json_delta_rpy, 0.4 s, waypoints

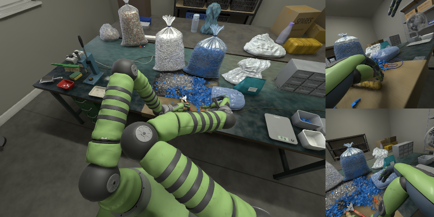R 607 -113 240, 55 44 -72, 71 -69 12, 100, tips 15 -17 143, 23 98 144, 6 98 144. L 646 21 20, 23 -48 -85, -73 49 -47, 0, tips 20 -63 140, 25 -73 145, 7 -74 145. Camera 45 22 837, 58 17 -79, 28 -96 0

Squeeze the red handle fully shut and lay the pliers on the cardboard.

{"right": {"position": {"x": -0.2, "y": -0.1, "z": 0.1}, "thumb": {"thumb_x": -0.2, "thumb_y": 0.5, "thumb_z": -0.5}, "index": {"index_x": 0.3, "index_y": -0.2, "index_z": -0.2}, "middle": {"middle_x": -0.1, "middle_y": 0.2, "middle_z": 0.0}}, "left": {"position": {"x": 19.8, "y": 18.4, "z": 38.3}, "rotation": {"roll": 5.2, "pitch": 3.2, "yaw": -8.4}, "thumb": {"thumb_x": 0.4, "thumb_y": -4.5, "thumb_z": -1.2}, "index": {"index_x": -1.0, "index_y": 3.9, "index_z": -0.9}, "middle": {"middle_x": 0.0, "middle_y": 0.2, "middle_z": -0.1}}}
